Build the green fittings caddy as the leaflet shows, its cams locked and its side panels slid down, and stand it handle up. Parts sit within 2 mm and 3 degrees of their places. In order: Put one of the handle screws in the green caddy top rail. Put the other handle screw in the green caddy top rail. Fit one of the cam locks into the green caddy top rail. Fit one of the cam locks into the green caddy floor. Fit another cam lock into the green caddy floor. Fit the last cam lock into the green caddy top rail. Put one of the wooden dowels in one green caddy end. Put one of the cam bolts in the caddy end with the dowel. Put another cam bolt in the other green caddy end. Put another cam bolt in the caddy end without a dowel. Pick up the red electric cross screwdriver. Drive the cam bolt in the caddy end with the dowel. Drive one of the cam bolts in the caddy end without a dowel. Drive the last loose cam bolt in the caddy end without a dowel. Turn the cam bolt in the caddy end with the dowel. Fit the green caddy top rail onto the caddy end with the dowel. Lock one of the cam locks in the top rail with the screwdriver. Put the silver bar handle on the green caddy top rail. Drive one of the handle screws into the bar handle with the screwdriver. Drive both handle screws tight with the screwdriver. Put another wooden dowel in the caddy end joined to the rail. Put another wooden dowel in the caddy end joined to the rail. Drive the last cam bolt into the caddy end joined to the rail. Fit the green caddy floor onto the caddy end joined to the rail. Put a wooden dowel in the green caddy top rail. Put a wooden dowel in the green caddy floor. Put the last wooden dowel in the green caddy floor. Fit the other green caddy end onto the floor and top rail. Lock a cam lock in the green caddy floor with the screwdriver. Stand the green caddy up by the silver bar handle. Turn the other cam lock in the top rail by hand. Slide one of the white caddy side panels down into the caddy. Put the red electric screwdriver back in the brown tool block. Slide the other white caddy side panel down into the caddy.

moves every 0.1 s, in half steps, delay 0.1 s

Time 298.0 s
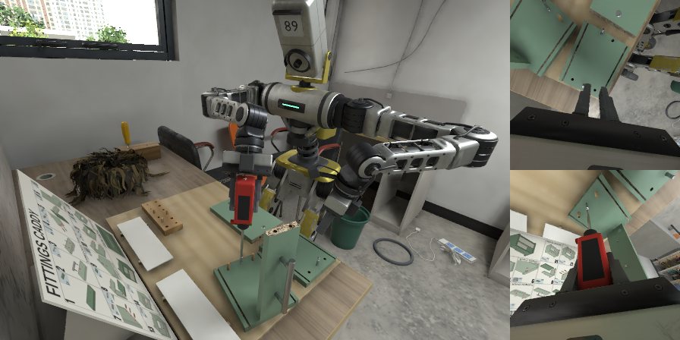C525 R500583369497585448600501494042e472542463 L551602381478597514556500583017e633544391

hold
R499516499
R499520499
R499524499
hold
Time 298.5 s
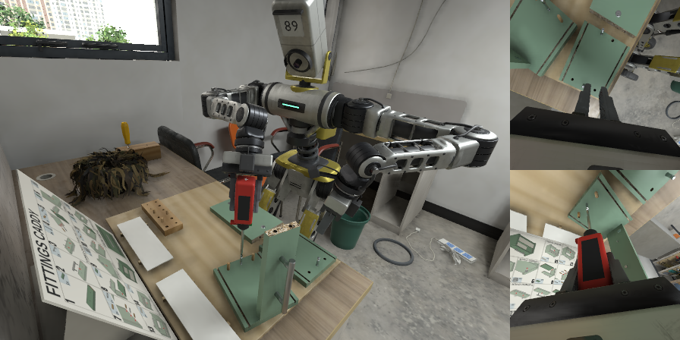C525 R500583369496585448600501495042e472543463 L551602381478597514556500583017e633544391

R497526497
R497526497
R497526497
R497526497
R497526497
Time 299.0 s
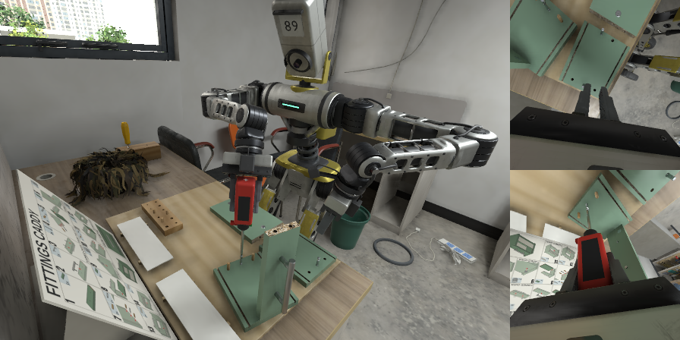C525 R500583369497585448600501495042e472543463 L551602381478597514556500583017e633544391

R497526497
R497526497
R497526497
R497526497
R497526497
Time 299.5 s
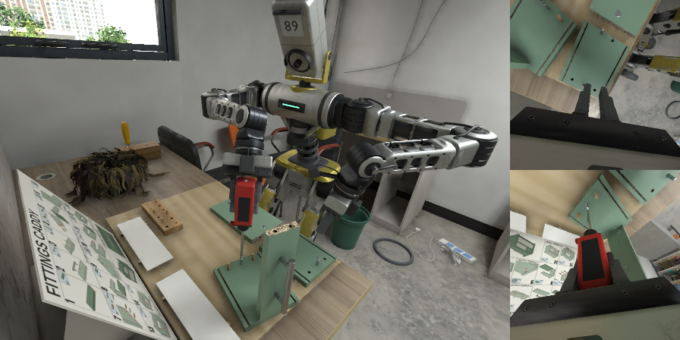C525 R500584369497585448600501495042e472543463 L551602381478597514556500583017e633544391

R497526497
R497528497
hold
hold
hold
